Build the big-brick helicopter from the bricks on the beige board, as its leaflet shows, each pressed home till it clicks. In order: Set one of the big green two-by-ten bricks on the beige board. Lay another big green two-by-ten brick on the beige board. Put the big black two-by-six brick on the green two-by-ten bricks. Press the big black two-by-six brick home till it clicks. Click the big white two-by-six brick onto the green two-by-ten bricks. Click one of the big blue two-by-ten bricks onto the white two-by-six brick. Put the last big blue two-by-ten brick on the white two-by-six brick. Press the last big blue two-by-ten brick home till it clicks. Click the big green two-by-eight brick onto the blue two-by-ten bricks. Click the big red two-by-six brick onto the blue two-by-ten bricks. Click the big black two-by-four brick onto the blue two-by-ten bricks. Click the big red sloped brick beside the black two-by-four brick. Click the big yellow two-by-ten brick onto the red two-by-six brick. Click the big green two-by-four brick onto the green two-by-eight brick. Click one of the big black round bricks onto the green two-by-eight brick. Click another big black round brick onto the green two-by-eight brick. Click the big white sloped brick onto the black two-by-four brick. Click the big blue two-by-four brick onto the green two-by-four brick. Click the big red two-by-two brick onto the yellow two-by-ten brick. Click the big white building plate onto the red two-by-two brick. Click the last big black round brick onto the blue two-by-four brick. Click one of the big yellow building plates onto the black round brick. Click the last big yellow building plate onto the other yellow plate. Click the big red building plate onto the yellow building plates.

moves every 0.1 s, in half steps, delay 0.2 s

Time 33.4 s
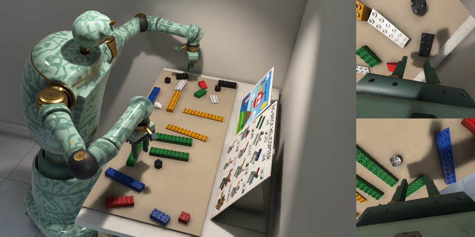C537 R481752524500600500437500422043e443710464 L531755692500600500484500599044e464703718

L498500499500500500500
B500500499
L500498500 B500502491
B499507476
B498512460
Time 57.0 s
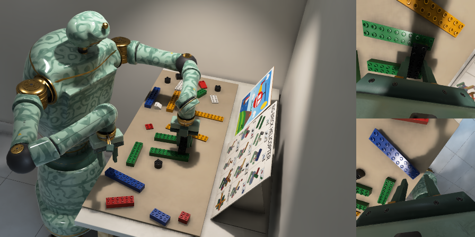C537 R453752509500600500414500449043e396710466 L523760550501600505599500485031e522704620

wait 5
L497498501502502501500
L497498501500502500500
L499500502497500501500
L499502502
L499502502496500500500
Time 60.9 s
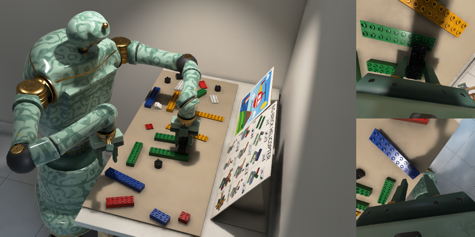C537 R452752509500600500414500449043e395710466 L523760550499600502599501484041e523705622

R427512471 L512462532500510500503
R417512468 L526478560500518500500
R421512470 L539492587500524500500
R442510477 L546500603500528500500
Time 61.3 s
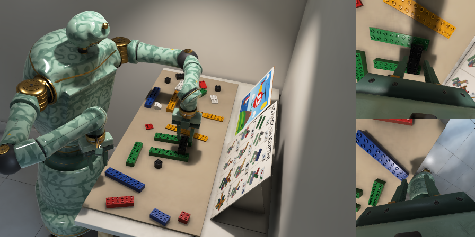C537 R440754504501600500414500449043e376710465 L525752555500600501598501479044e524700629

R464506487 L550502609500532500500
R483502493 L553502611502532501500
L553500611502532501500
L551500612502532501500
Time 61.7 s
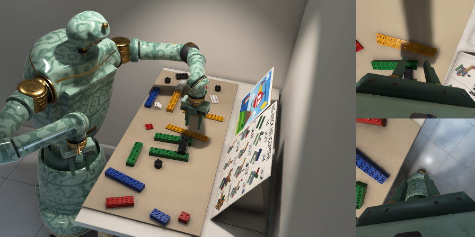C537 R428756499501600500414500449043e364709467 L536751578500600500591500458044e525704652

L551500612500532500500
L551500612500532500500
L550500609502532501500
L543500592502526501500
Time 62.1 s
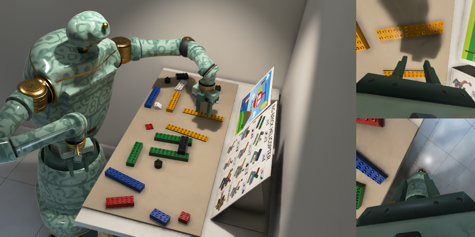C537 R428756499500600500414500449043e364709467 L547751603500600500578500437044e521707672

L532504570500520500500
L518514542500512500500
L508522518
L503518504501502498500
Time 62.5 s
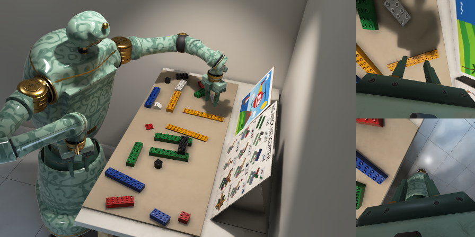C537 R428756499500600500414500449043e364709467 L555752621499600500565500424044e516708681

hold
hold
L499498502
hold
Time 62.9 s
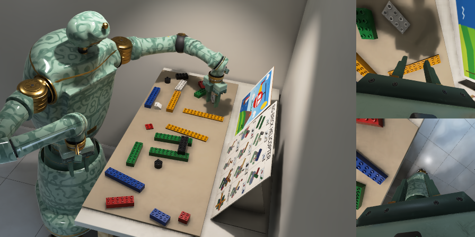C537 R428756499500600500414500449043e364709467 L556755622500600500563500423044e516709681

B500496507
B501490520
B503484534
B504477547
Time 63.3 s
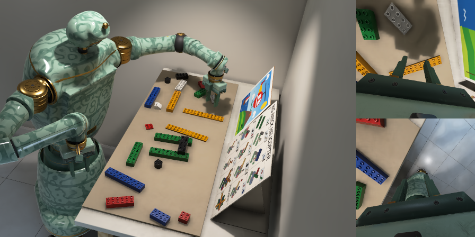C537 R430756499500600500415500447043e367709464 L555755625500600500566500425044e513709683

B505472558
B506469565
B506466570
B506465572
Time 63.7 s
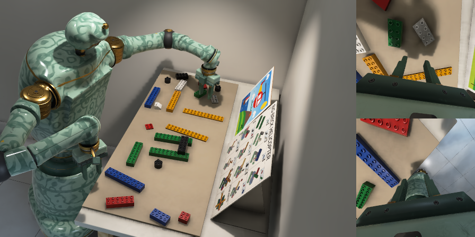C537 R444756496500600500426500433043e388709452 L546755642500600500577500437044e495709692

B506466570
B506468565
B505472558
B504477548
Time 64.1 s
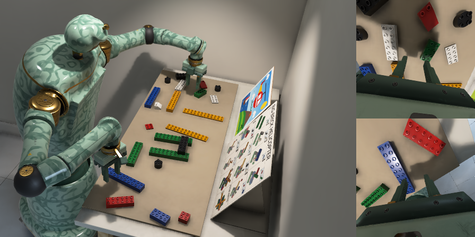C537 R462756497500600500441500419043e417709441 L530755661500600500589500454044e470709699

B503483535
B502489521
hold
hold
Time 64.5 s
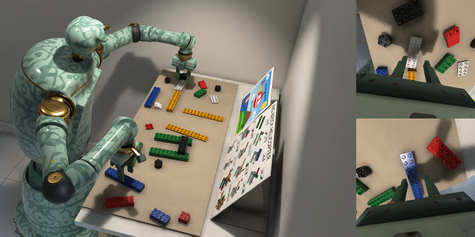C537 R471756498500600500451500413043e432709438 L521755669500600500594500465044e456709700

hold
hold
hold
hold
hold
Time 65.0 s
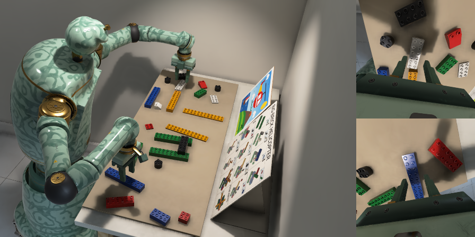C537 R471756498500600500451500413043e432709438 L521755669500600500594500465044e456709700

hold
L498506504
L497516505500498500500
L497524505
L497528505
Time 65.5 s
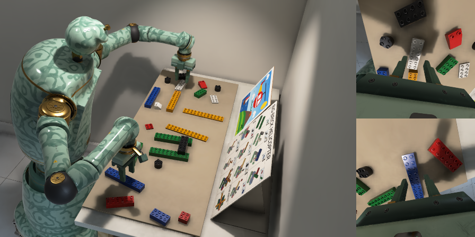C537 R471756498500600500451500413043e432709438 L520757669500600500594500465044e456710700

L498528504
L499526502
L498520499
L498510499
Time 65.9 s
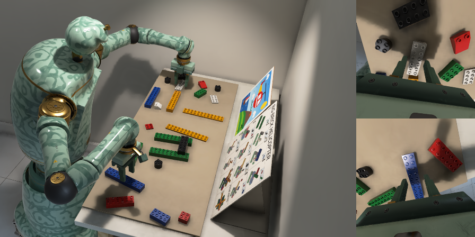C537 R471756498500600500451500413043e432709438 L520763670500600500594501466044e455712701

L500504500
hold
hold
L498498499498500499460
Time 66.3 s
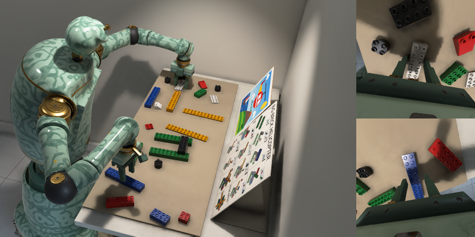C537 R471756498500600500451500413043e432709438 L520765670500600500594500466044e455713701

L498498499498500499460
L499498502500500500460
L500498500500500500490
L498498499500500500490
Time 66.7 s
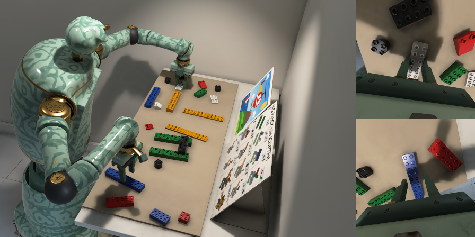C537 R471756498500600500451500413043e432709438 L520765670500600500594500466031e455713701

L498498499500500500490
hold
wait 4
L500480500
L500462500
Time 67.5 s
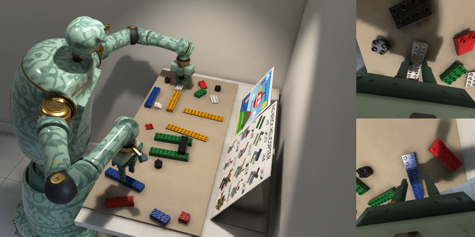C537 R471756498500600500451500413043e432709438 L520765670500600500594500466031e455713701

L497456496
L495460488
L491476466500498500500
L488492439500496500500
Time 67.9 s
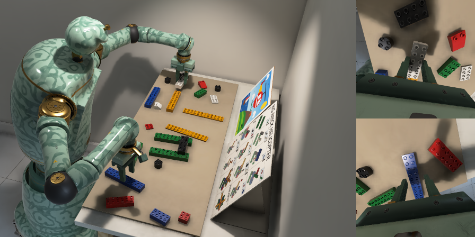C537 R471756498500600500451500413043e432709438 L520756669500600500594500466031e455710701

L483498411500496500500
L478498390500496500500
L477498383500494500500
L477498380499494502500
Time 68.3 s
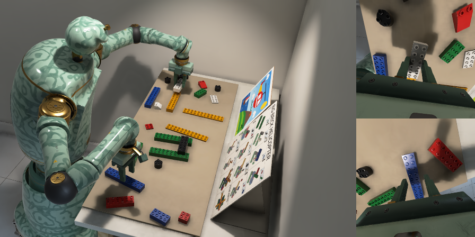C537 R471756498500600500451500413043e432709438 L517755650500600500595500469031e462709697

L477500380499494502500
L477500383498494499500
L476500382498494499500
L476498382498494499500
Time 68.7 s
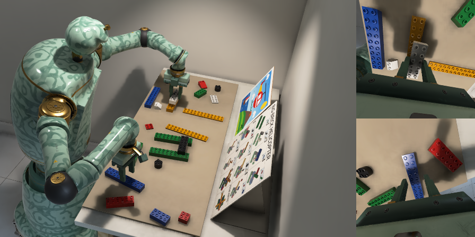C537 R472756498500600500451500413043e432709438 L512756624500600501596500474031e474708685

L477498380500494500500
L478498381499496502500
L478498381497496501500
L478498381498494499500
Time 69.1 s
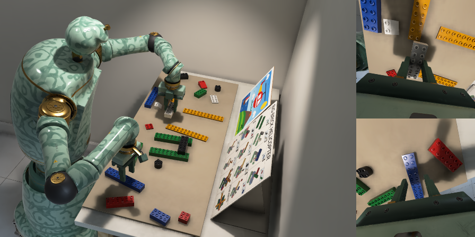C537 R471756498500600500451500413043e432709438 L507756598500600501597501478031e487705666

L478498381498494499500
L477498383498494499500
L479500388498494499500
L482500399498496499500
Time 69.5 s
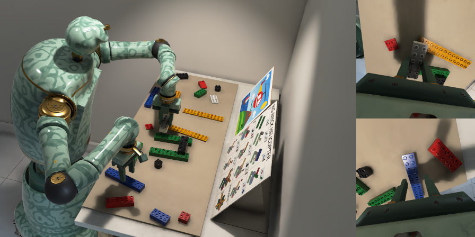C537 R471756498500600500451500413043e433709438 L503755571499600501598501482031e493702642

L487502427e499508431
L493504455496498498500
L497504480
L498500495
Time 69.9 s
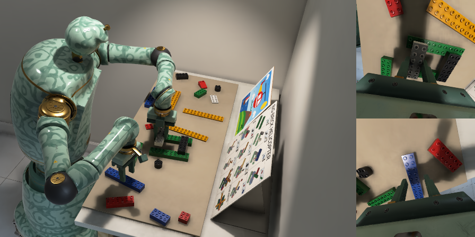C537 R471756498500600500451500413043e432709438 L500756554500600501599500485031e494703626

hold
hold
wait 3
L499506502
L498512504
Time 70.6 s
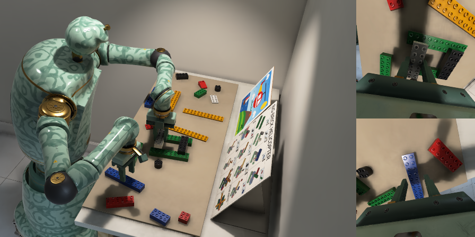C537 R471756498500600500451500413043e432709438 L500756554500600500599500485031e494703626

L498512504
L499510502
L498506499
L498504499
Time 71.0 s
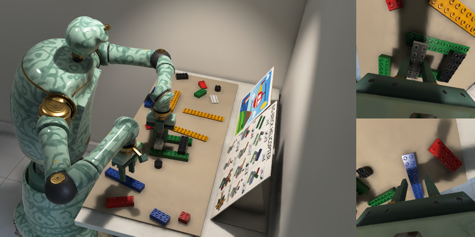C537 R471756498500600500451500413043e432709438 L500759554500600500599500485031e494705626

L500508500
L500514500502500501500
L499520502
L499524502
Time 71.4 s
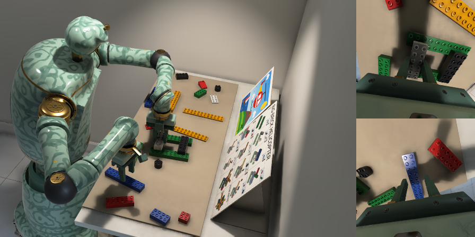C537 R471756498500600500451500413043e432709438 L499759554500600499599500485031e494705627

hold
L500522500504500502500
hold
hold
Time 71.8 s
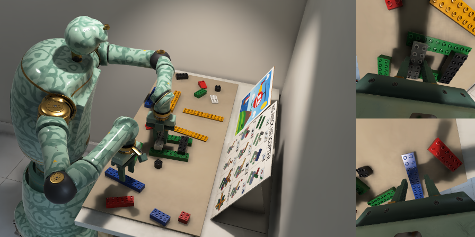C537 R471756498500600500451500413043e432709438 L500760554500600500599500485031e494706626

R502506505 L499508502
R502514508 L499500502498500499500
R502522508
R499526506 L500498500
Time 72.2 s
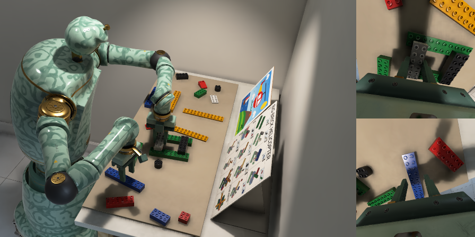C537 R472758499500600500451500413043e433710439 L499760554500600500599501485031e494705626

R500528504
R499526502
R500518500
R498510499
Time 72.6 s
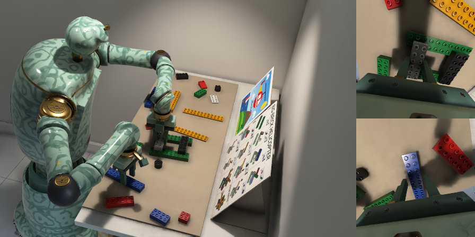C537 R472764500500600500451500413043e434713439 L500760554500600500599500485031e494706626

hold
hold
R499500502500500500460 L497500501500500500510
R499500502500500500460
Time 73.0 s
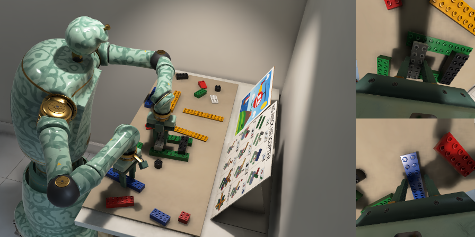C537 R472765500500600500451500413043e433713439 L500760554500600500599500485031e494706626

R500500500500500500468
hold
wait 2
R501478503 L500488500
R504454509500498500500 L500476500
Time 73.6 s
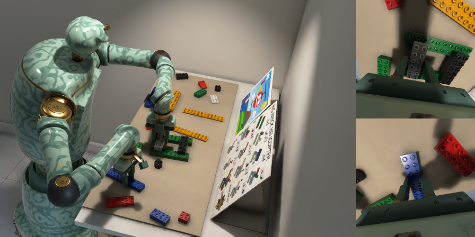C537 R472765500500600500451500413030e434713439 L499760554500600500599500485041e494706626

R520438527500494500500 L498464504
R536434547500490500500 L496460511
R554452568500486500500 L494470531
R564476583500482500500 L490484556500502500489
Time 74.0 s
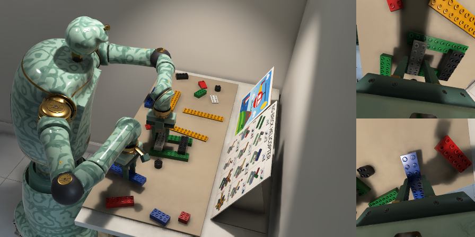C537 R475755504500600500454500411030e443710443 L499755555500600500599500485041e494700627

R572490589500480500500 L486492584
R573496592500480500500 L483496602502502501500e494504599
R571498591501482498500 L481500610502504501500
R572500589500482496500 L480502612
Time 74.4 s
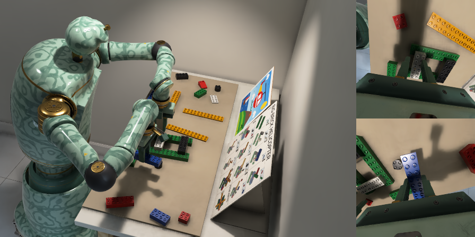C537 R490750522499600500466500406030e466709459 L497751569500600499599500484030e493699644

R568500585499482497500 L480498612502504501500
R561500576501482498500 L479498614502504501500
R543508555501488498500 L479500614502504501500
R526514532501492498500 L480500612
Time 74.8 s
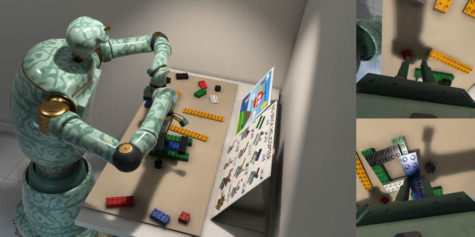C537 R505750541499600499480499402030e479706478 L493751593500600499598500481030e485700669

R513510514 L480500612502502501500
L480500612502504501500
L481504606502504501500
L484510592
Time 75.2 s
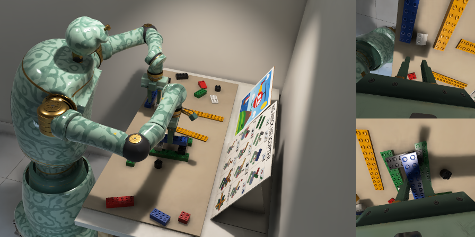C537 R510752548500600500485500401030e481707483 L488751618500600499598499479030e469702691

L489516567502502501500
L491518541
L496512520
hold
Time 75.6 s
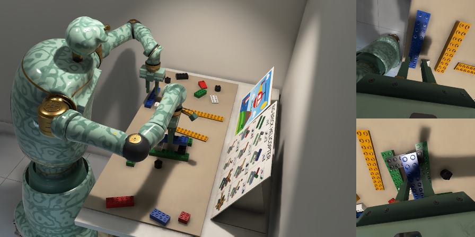C537 R510752548500600500485500401030e481707483 L485754635500600499597500477030e454705702

hold
hold
hold
hold
hold
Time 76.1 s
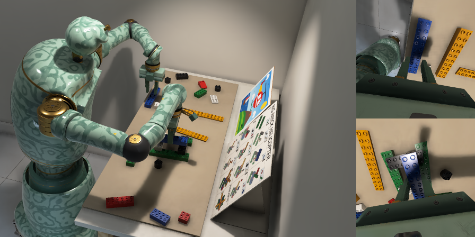C537 R510752548500600500485500401030e481707483 L485755637500600500597500477030e453705702

R499506502501502498500
R501512503501504498500
R500512500
R500510500
R500506500
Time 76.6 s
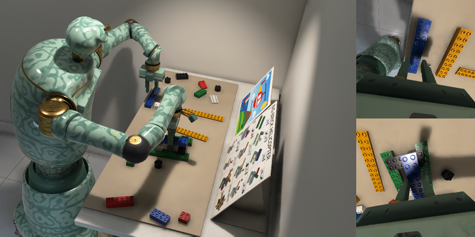C537 R510754548500600500483500401030e481708483 L485755637500600500597500477030e453705702

R500504500
R500508500
R498514499
R498520499
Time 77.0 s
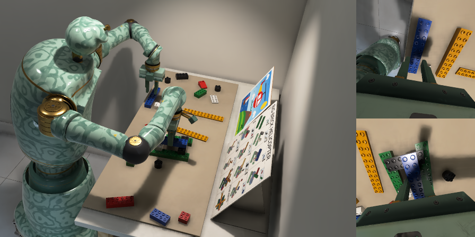C537 R510755548500600500483500401030e481709483 L485755637500600500597500477030e453705702

R498526499
R498526499
hold
hold
